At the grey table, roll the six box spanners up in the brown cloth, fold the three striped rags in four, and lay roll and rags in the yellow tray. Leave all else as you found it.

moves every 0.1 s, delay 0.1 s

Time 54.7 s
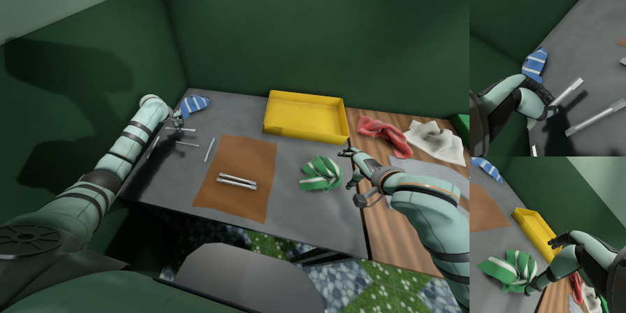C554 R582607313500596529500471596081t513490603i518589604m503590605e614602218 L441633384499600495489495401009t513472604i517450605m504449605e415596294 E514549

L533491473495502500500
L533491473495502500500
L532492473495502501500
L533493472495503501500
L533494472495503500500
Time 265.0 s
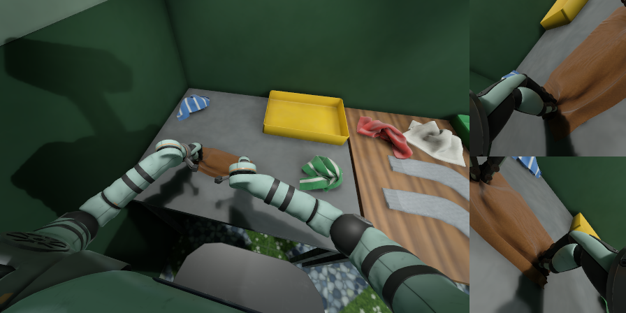C554 R505645336501600509516491598000t512534605i518541605m503539605e565603269 L460645354503600508466509406000t513467605i518459605m503463605e402606273 E514549

R502500502e501496504 L501500502
R502501502 L501500502
R502501502 L501500502
R502500502m502488493 L501500502
hold
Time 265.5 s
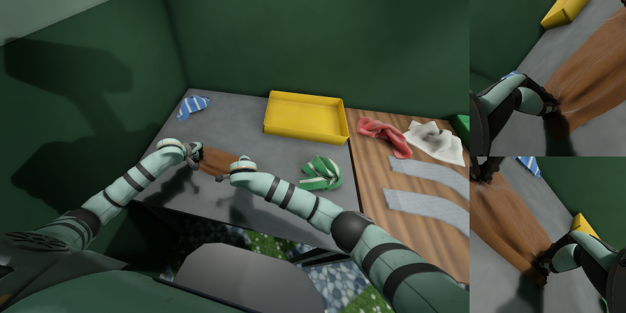C554 R506646338501600509516491598000t512535604i518540605m503538605e565602271 L460646355503600508466509406000t513467605i518459605m503463605e403606274 E514549

hold
hold
hold
R501500500 L501500500
R501499500 L501499500
R502497501 L501497500
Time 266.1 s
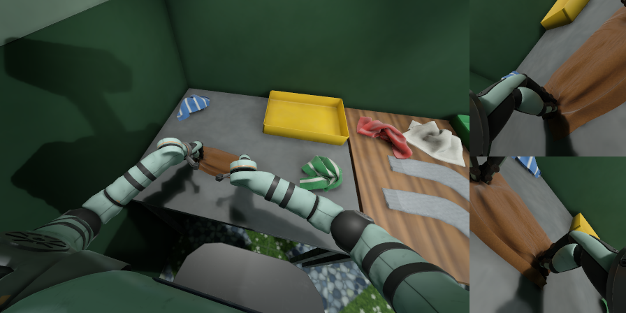C554 R506645338501600509516491598000t512535604i518540605m503539606e565602271 L461645356503600508466509406000t513467605i518459605m503463605e403606275 E514549

R502496501 L501495501
R501494501 L501493501
R501493501t505532481 L501492500
R501492501 L501493500
R501492501 L501493501
